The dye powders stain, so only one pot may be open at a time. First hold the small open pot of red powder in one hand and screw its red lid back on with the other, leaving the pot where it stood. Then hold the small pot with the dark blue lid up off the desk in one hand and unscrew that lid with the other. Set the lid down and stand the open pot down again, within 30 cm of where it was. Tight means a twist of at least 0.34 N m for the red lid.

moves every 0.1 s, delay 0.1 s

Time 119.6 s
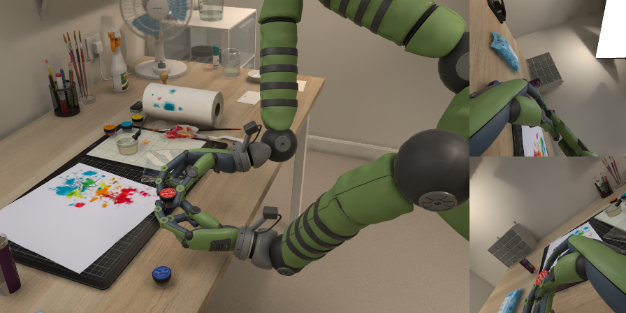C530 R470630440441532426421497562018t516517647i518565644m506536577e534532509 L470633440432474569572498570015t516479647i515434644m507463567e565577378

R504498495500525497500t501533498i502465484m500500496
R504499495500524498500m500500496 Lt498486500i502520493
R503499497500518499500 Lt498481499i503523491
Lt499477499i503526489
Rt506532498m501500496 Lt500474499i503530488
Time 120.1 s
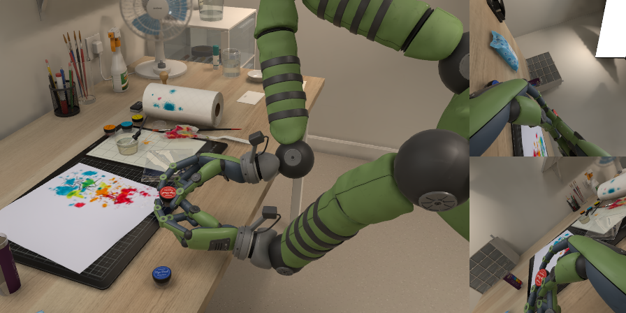C530 R470630439422535447444499583016t513519647i529564645m506536575e528537502 L470632440433473569572498569015t517479647i515434645m507463567e565577378

R500498501 Lt500470498i503533485m500501499
Rt509532498i490465482 Lt500469497i503534484
Li502535484
Rt504516500i493477491m500500498 Lt500477498i500528488
Rt498500500i507496499m500500501 Lt500481500i502524491
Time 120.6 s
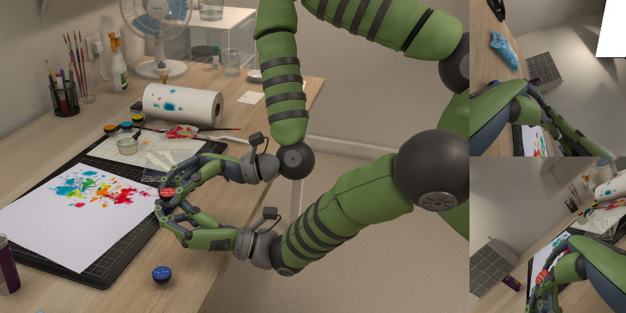C530 R470630440422535449445499583017t517519648i519565645m507537572e527537501 L470632440433473569572498569014t517477647i512434644m507463567e565577378

Rt496500500i509500500 Lt499485500i505521493
Rt497500500i506501500 Lt498487500i504519494
Rt499500500i503502500 Lt498489499i502517494
Rt499499500i502502500 Lt498490500i502516495
Rt500492499i496509499m500498504 Lt498491500i502515495
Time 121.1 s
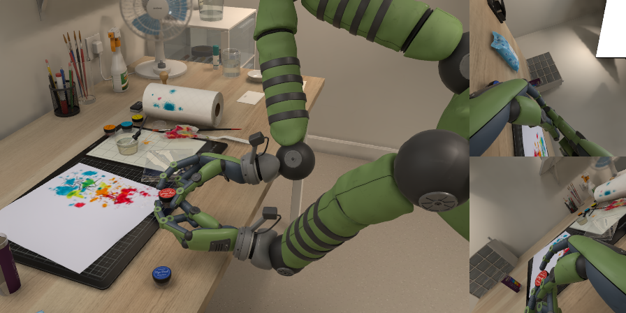C530 R470629440421534449445499584021t515515647i529566645m506537573e527538501 L470633440432474569572498570015t517479647i515433644m507463567e565577377

Rt500490499i492508499m500498505
Rt500490498i490506499m500498505 Lt498493500i501512496
Rt499496499m500499505 Lt498498500i500507498
R501498499501500499500t499500500i495500500m500500502 Lt498499500i500506498
R501497499503500497500t500502500i496500499m500500502 Lt499498500
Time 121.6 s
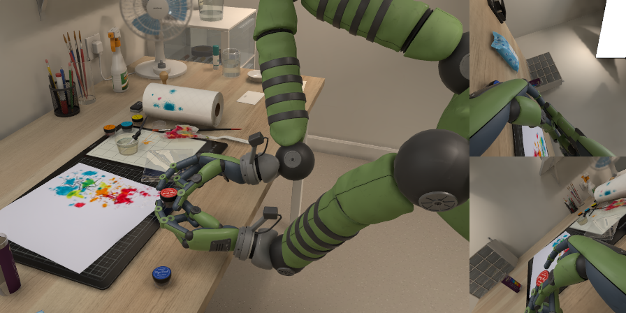C530 R470629440421534449445499584035t515505646i519575644m506534579e527538501 L470633440432474569572498570017t516481647i515434644m507464567e565577378

R501496499506499494500 Lm500501500
R500494498511498490500 Li501505499
R499492498514497487500
R499490498515496485500
R499491497516496484500
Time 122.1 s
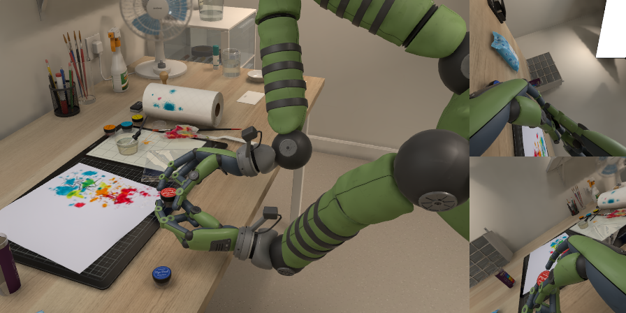C530 R470629440426547452444496583033t516506646i515575643m506535579e529530498 L470633440432474569572498570018t516483647i515434644m506464568e565577378

R499491498516496484500
R498491497516496484500
R498491497516496484500e514470485
R499491497516497484500
R499492496516497484500
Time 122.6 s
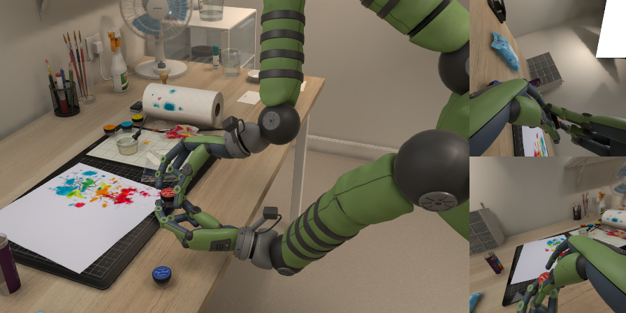C530 R469627439444574463437491577033t516507646i515575643m506535579e536514492 L470633440432474569572498570018t516483647i515434644m506464568e565577378

R499493496513497486500
R499494497510497489500
R500496498506498493500
hold
hold
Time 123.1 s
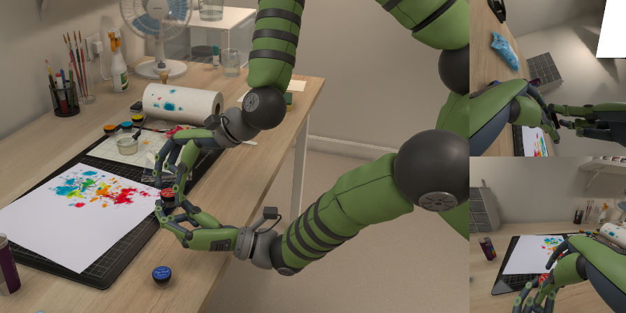C530 R469626439459587474432490573033t516507646i515575643m506535579e539506486 L470633440432474569572498570018t516483647i515434644m506464568e565577378

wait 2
R501500500501500501500 Lm501500501
R501501500 Lt500497500i500504499
R502504500502500501500 Lm500501502
R502505500 Lm500501502
R502505500501500501500
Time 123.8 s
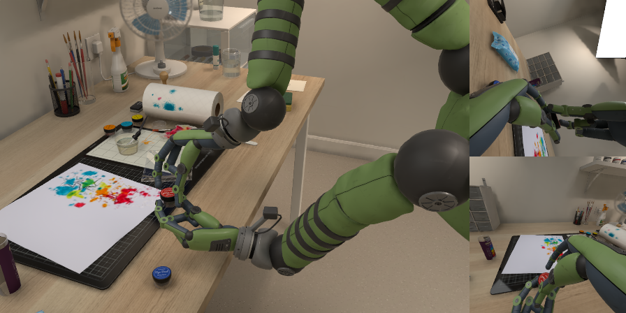C530 R469626439459588475432489573033t516507646i515575643m506535579e539507486 L470633440432474569572498570018t517483647i515434644m507464568e565577378

R501504501501500501500t499503500i499498500m501499502
Rt499505500i499496500
R501501500i500496500
R501499499500501501500t499505500i500496500 Lt498497500m500501502
Rt499505500i501496500
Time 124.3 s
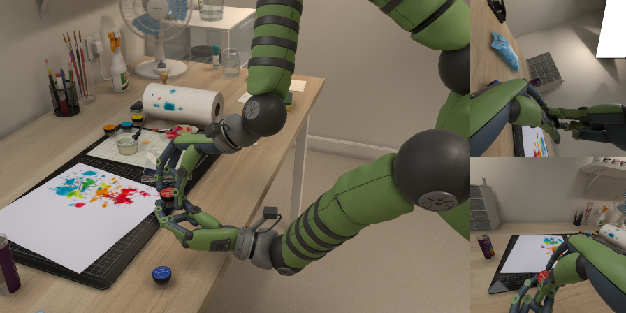C530 R469628439458588476432487573028t516510646i515571643m507535580e537508485 L470633440432474569572498570018t517483647i515434644m506465569e565577378

Rt499505500i500496500
R501499500500500500500t498505500i500496500 Lt499497500
Rt498502500i500499500m500498501
Rt499505501i501496499m500498499 Lt499498500i500503499
Rt499509501i501493498m500499496 Lt500499500i500501500m500500501
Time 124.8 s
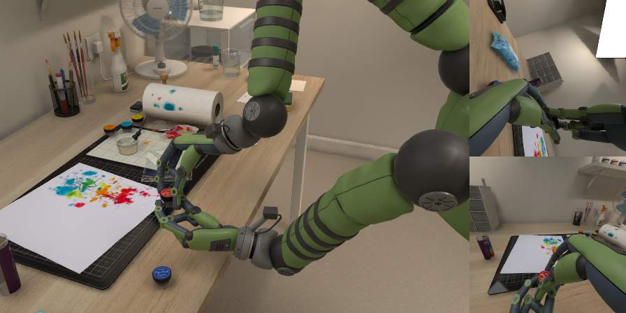C530 R469628439458587477433487573024t516513646i515568644m507536580e537509485 L470633440432474569572498570019t516484647i515434644m506465570e565577378

Rt499510501i501492498m500500496 Lt500501500i500499500m500500501
Rt499510501m500500496 Lt500501500i500499500m500500501
Ri501491498m500500496 Lt499502500i500498500m501500500
Rt499508500i500491498m500500496 Lt499503500i500497500m501500500
Rm500500496 Lt499506500i500494500m500501502
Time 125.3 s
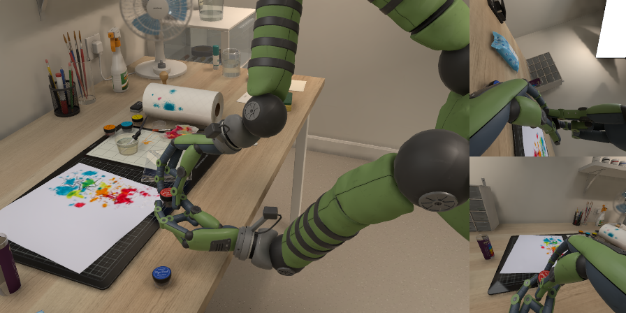C530 R469628439458588477433487573020t516516647i516567644m506536576e537508485 L470633440432474569572498570021t517485647i515432644m506465570e565577378

Rm501500496 Li500496500m500502505
Lm500503505
Rt500508501m501500496 Lm500503505
L502499499m500502505
L504500497m500500503
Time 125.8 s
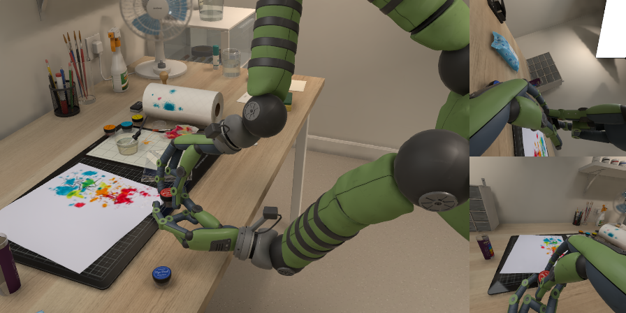C530 R469629439458588477433487573021t516516647i515567644m507536573e537509485 L470633440432474569572498570029t516491647i515428644m506468573e565577378

Rm500500496 L507501493m501500503
L513503487t498499499m501500503
L518505482
L518505483m500500503
Rm500500497 L515504486t498500500m500500503
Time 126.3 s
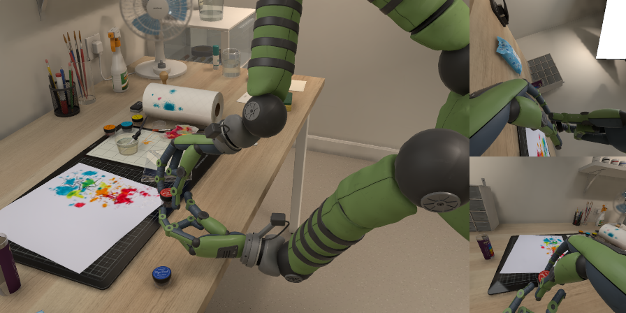C530 R469629439458588477433487573021t516516647i515567644m507537569e537509485 L474634436432474569572498570028t517491646i515428644m507468576e565575375

L509502492m500500503
hold
Lm500500503
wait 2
R496499507 L500499496498500499500t498502500i500498500m500500503
R490500516500499500500 L500499492495501498500
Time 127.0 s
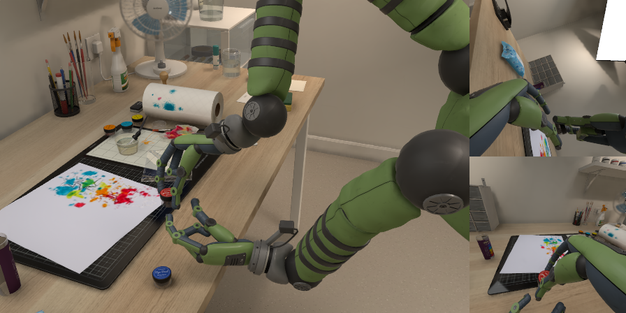C530 R469628439458588477433487573021t516516647i515567644m506537567e537509485 L477635433432474569572498570029t516491646i515428644m506467577e564574373

R479502533 L498499484490501496500t499501500
R470504546501498500500 L498499478486502494500m501499503e498471490
R463504555501498500500 L497500472483502492500
R461504559501498500500e504509526 L496500469481503491500
R460504559501498501500e502511526 L496499468480503491500
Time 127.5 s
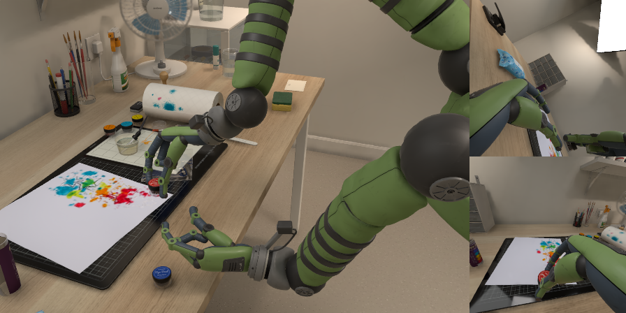C530 R460630453458588476432487572021t516516647i515567644m506537567e539509491 L476636427432488573573503568032t516493646i515426644m507466579e563566370

R461505560501498501500e500514525 L495499468480503491500
R461506559501497501500e499516521 L496500470481502491500
R461505559e498518519 L496502472482502491500
R461504559501498500500e497520518 L497506476482502491500
R461504560501498500500e495522517 L497512480482502492500
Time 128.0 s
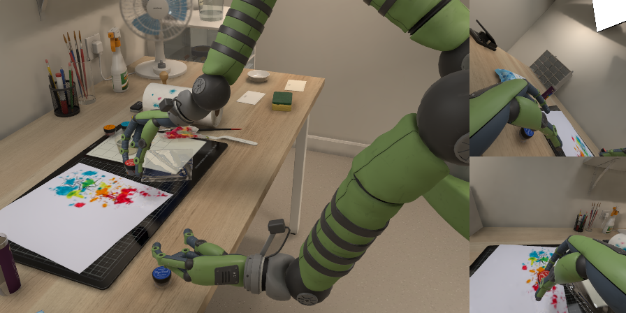C530 R443633477459588476429486569021t516516647i515567644m506537567e539514500 L473638414436517574576512563032t516493646i515426644m507466580e564551364

R461506559 L497519486482502492500
R462508558501498501500 L498523491484502493500
R469515550 L498521495487502494500
R478521542 L499516498491501496500
R488527533
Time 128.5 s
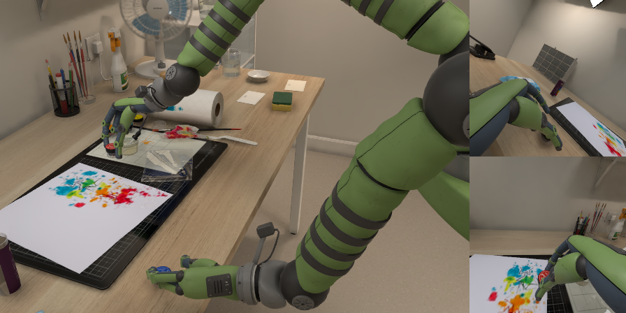C530 R427637502460588476427486567021t516516647i515567644m506537567e536525507 L472647408441542569580518557032t516493646i515426644m507466580e565548366

R493530526 L501503499
R496528520 L502500499
R498524514
R500517509
R501512505
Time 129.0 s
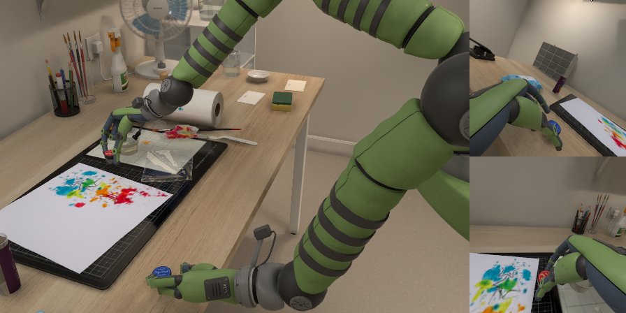C530 R422649513460588476427485567021t516516647i515567644m506537567e534538512 L472650408442546567581519556032t516493646i515426644m507466580e565548367

R501507503
R501505501500499500500
hold
hold
hold
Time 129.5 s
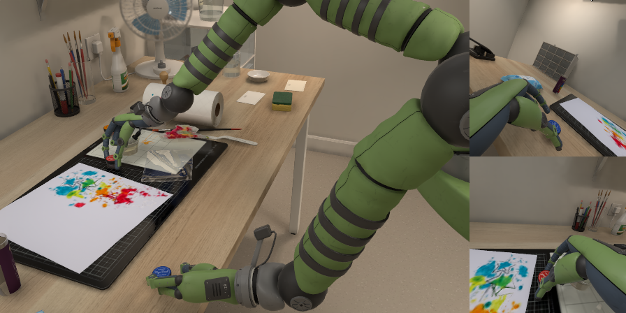C530 R422653515460588476427485566021t516516647i515567644m506537567e533542514 L472650408442546567581519556032t516493646i515426644m507466580e565548367

Rt499505500i501493498
Rt500502500i500498499m500500499
Rt500499500i500501500m500500499
Rt500499500i500501500m500500499
Rt500498500i500502500m500499500
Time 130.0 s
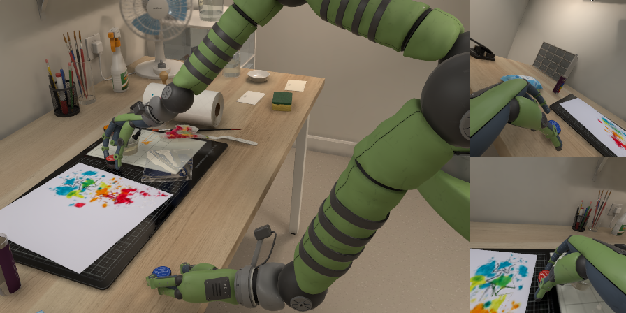C530 R422653515460588476427485566023t516515647i515569644m506537567e533542514 L472650408442546567581519556032t516493646i515426644m507466580e565548367

Rt500498500i500502500m501500500
Rt500494500i500505500m500499502
Rt499495499m500500502
Rt498495499m500496506
Rm500499505
Rm500498509
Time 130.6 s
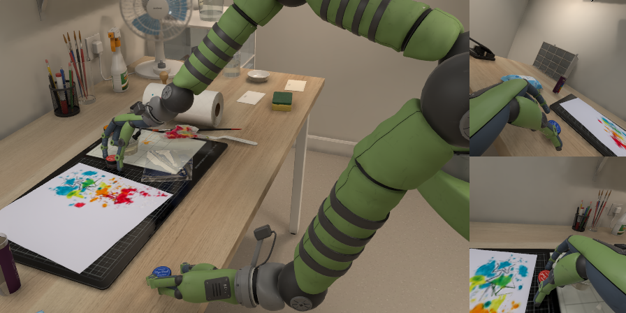C530 R422653515460588476427485566032t516508646i515574644m506534571e533542514 L472650408442546567581519556032t516493646i515426644m507466580e565548367

R502496500
R503493501m500499506
R506485503m500499504
R509477504m500500503
R513467506
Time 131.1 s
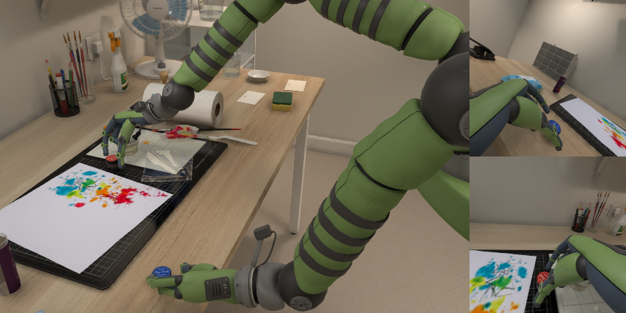C530 R423651515460588476427485566032t516507646i515574644m506534578e534540514 L472650408442546567581519556032t516493646i515426644m507466580e565548367

R514461507
R513465506
R509474504500500500500
R506486502
R503493501
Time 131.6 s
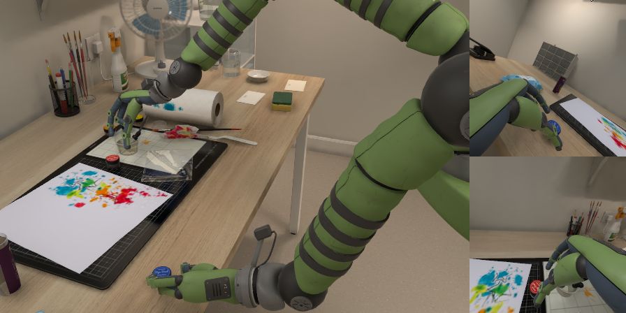C530 R428638518460588476427485566033t516507646i515574644m506534579e540529515 L472650408442546567581519556032t516493646i515426644m507466580e565548367

hold
hold
hold
R505497492498500502500t499499500i500501500 L500500500
R511496484495500504500 L499501501
R519493471490500507500e521504527 L498502503
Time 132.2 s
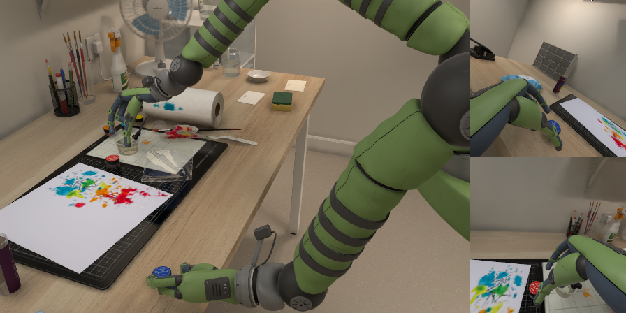C530 R428637518460588475427485566033t516507646i515575644m506534579e540527515 L472650408442546567581519556032t516493646i515426644m507466580e565548367

R526491462487500510500 L498503504
R530489453484499512500 L497504506
R533488449482499513500 L496506506
R534487445481499513500 L495506507
R535487443480499514500 L495506506
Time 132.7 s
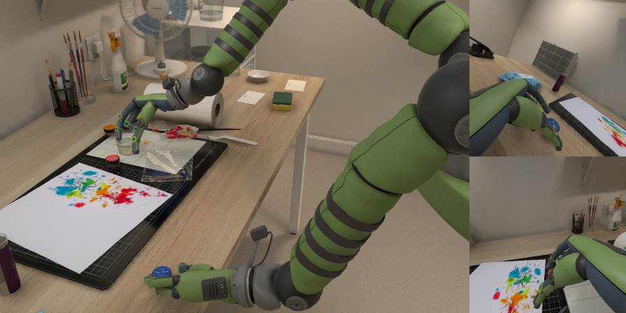C530 R437633502449576461428487569034t516506646i515575644m506534579e551530527 L471652410442546567581519556032t516493646i515426644m507466580e565551368

R536487441480499515500e522533532 L496506506
R536488441479499515500e519542531 L496505505
R534491443480499514500e513550526 L498504505
R532496445480499514500 L498502503t498498500i500504500
R529503447481499514500 L499501502t498496500i500506499
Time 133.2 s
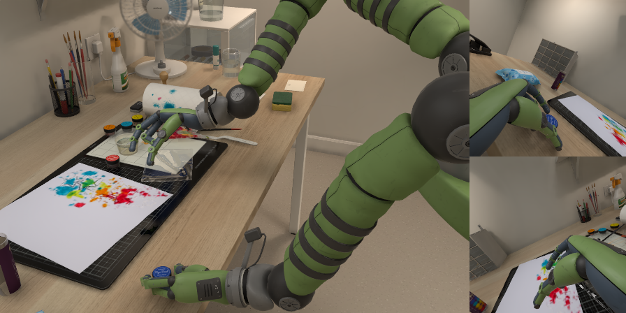C530 R451627477436551442430493571034t516506646i515575644m506534579e559542539 L468655413442546568581519556032t516493646i515426644m507466580e564555370

R527508448481499514500 Li500507499
R526512447481499514500 Lt498496500i500506500
R526515445480499514500 Lt498495500i500505500
R527517443480499514500 Lt499497500i501502499m500501501
R526517443480499514500 Lt499494501i501505498m500501499
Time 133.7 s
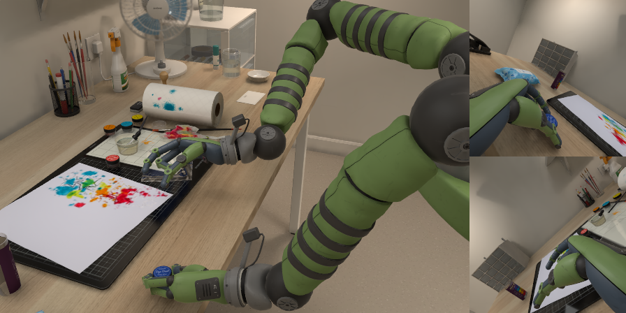C530 R462629454430520432430498572034t516506646i515575644m506534579e559572543 L468656413442546567581519556025t516490646i515433644m507465580e564556370

R525516444480499514500 Lt499490501i501509497m500500496
R524515446481500514500 Li501510497
R523514448482500513500e499576463 Lt499490501i501511497m500500496
R522514451483500512500 Li501511497m500500496
R518511460486499510500
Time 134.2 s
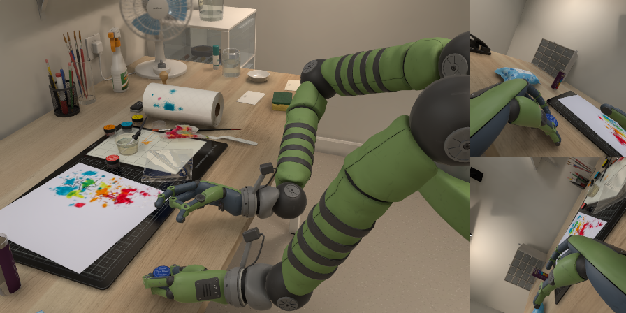C530 R471634431429486431430504571034t516506646i515575644m506534579e557608532 L468656413442546567580519556022t517486647i515433643m506465577e564556370

R514508470490499508500 Lm500500496
R509504483494499505500 Lm501500496
hold
Lm501500496
hold
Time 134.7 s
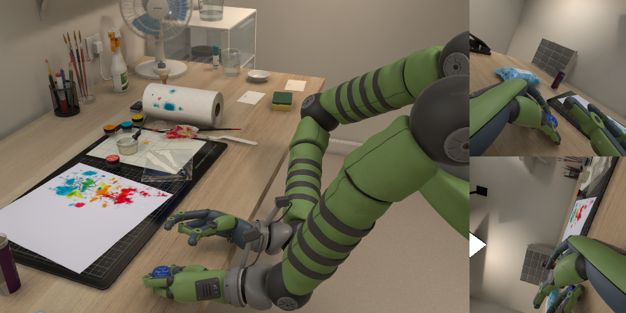C530 R477637419432469433428507569034t516506646i515575644m506534579e557623522 L468656413442546567581519556021t517485647i515433644m507464572e564556370

hold
L501496499m500499496
L501491499
L500482498
L500473498
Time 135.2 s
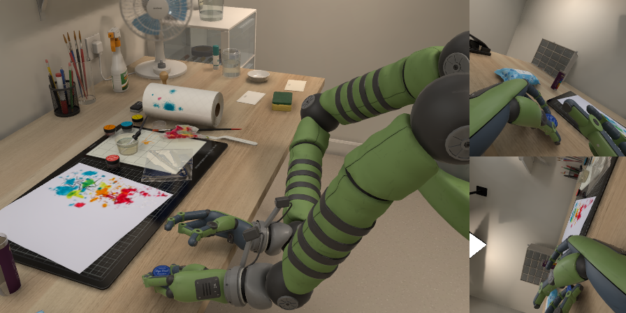C530 R477637419432469433428507569034t516506646i515575644m506534579e557623522 L468654413442546567581519556021t516485647i515433644m507463568e564555370

L498463497e506469498
L498456496e508464498
L497450496
L497450495
L497457496
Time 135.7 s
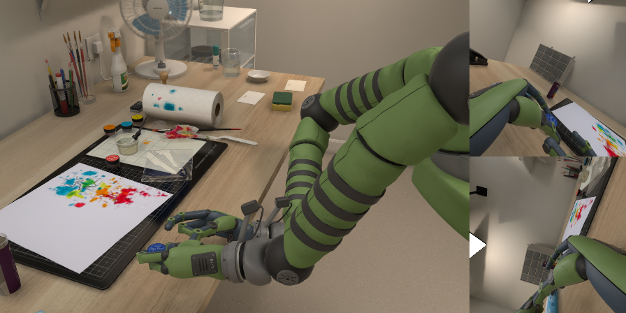C530 R477637419432469433428507569034t516506646i515575644m506534579e557623522 L467638412442546567580519556021t516485647i515433644m507463568e567543369

L498470497
L500483498
hold
hold
L501498500
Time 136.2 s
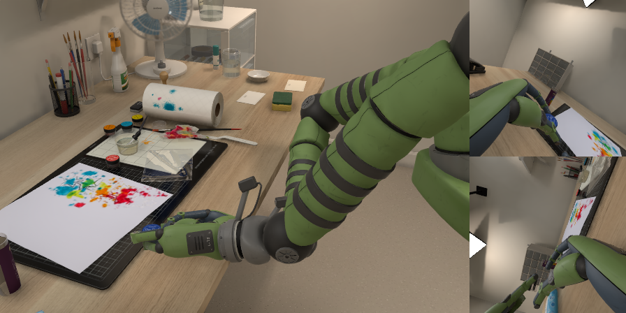C530 R477637419432469433428507569034t516506646i515575644m506534579e557623522 L466629411442546567581519556021t516485647i515433644m507463568e569533366

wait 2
R498498497
R494496493t499503500i500496499m501499500
R488494487500500501500t499501500i500498500m500499502
R483492483m500499501 Lt501493500m500501498
R482492481499500502500t499503501i500497500m500500499
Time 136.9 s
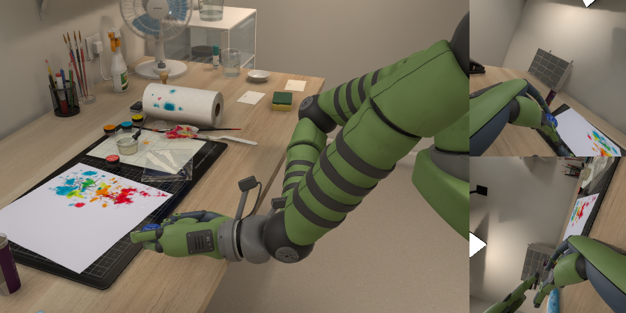C530 R474636417433469433428507569032t516507646i515573643m506534580e555623520 L466629411442546567580519556021t516485647i515433644m507463568e569533366

R483492482t499501500i500499500m500500501
R486492484t499503500i500497499m501500499
R488493487t499500499i500501500m500499502
R492494491t499501500i500499500m500499501
R495496493t499503500i500497500m500499498
